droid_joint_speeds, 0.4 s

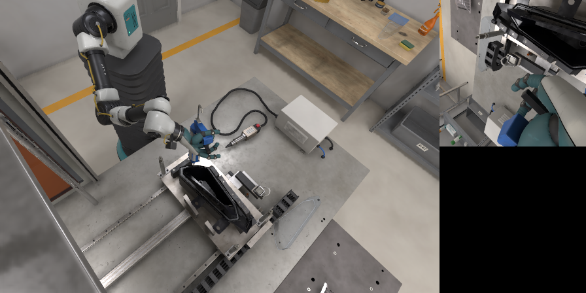R joints 38 41 92 60 -75 135, 639 -392 451, 77 63 1, 26 -31 -92, 65, tips 14 11 125, 29 110 120, 3 73 123, -11 44 111, -30 63 110. Torso joints 465. Base. Camera 732 -839 1182, -9 50 -86, 93 35 11

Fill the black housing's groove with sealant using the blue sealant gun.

[0.00, 0.00, 0.00, 0.00, 0.00, 0.00, 0.53, 0.000, 0.000, 0.000, -0.017, -0.029, 0.008, 0.001, -0.023, -0.004, 0.000, 0.000, 0.000, 0.000, 0.000, 0.000, 0.000, 0.000, 0.000, 0.000]
